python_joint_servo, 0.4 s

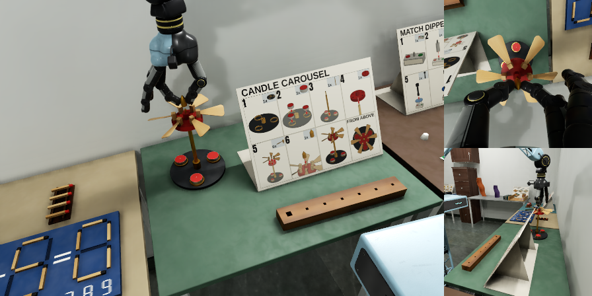R joints -22 40 18 87 -12 53 -38, 684 422 271, 2 4 -100, 16 99 4, 9, tips 0 -18 175, 30 95 176, 0 15 178, -30 94 176. Torso joints 577. Camera -7 419 653, 76 -9 -64, -20 -97 -10
arm.servo_j([-0.381, 0.690, 0.308, 1.524, -0.217, 0.927, -0.661])
arm.gripper.move(0.009)
arm.move_thumb(0.000, -0.018, 0.175)
arm.move_index(0.030, 0.095, 0.176)
arm.move_middle(0.000, 0.015, 0.178)
arm.move_ring(-0.030, 0.094, 0.176)
torso.move(0.577)

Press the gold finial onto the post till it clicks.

arm.servo_j([-0.382, 0.699, 0.305, 1.532, -0.220, 0.908, -0.659])
arm.gripper.move(0.000)
arm.move_thumb(0.000, 0.004, 0.165)
arm.move_middle(0.000, -0.018, 0.161)
arm.move_ring(-0.030, 0.095, 0.176)
